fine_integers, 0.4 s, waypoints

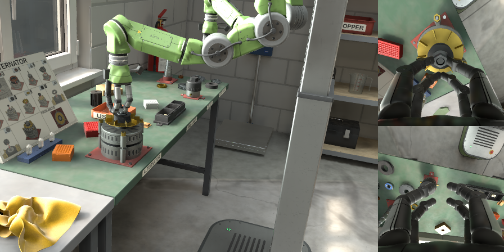R 398 -412 242, 0 0 -100, -24 97 0, 23, tips 18 -19 146, 18 20 147, -18 19 146, -18 -19 147. L 484 320 165, 0 0 -100, -81 59 0, 18, tips 18 15 146, 18 -18 146, -18 -5 146, -18 5 146. Base. Camera -118 1477 614, 27 -89 -36, -94 -32 8
39764,-41210,24175,3732,-31161,22,2302,1816,-1941,14634,1842,1961,14654,-1842,1904,14641,-1842,-1893,14658,48387,31956,16501,14243,-27974,-52,1788,1807,1547,14581,1842,-1842,14578,-1842,-466,14623,-1842,510,14608,0,0,0

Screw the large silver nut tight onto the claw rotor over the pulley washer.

39751,-41226,24168,3731,-31153,0,2329,1836,-1982,14631,1842,1998,14688,-1842,1836,14642,-1842,-1924,14667,49147,30613,16624,271,-31378,5,301,1819,-305,13696,1842,916,13245,-1842,2382,12813,-1842,-2297,12817,14,-18,1
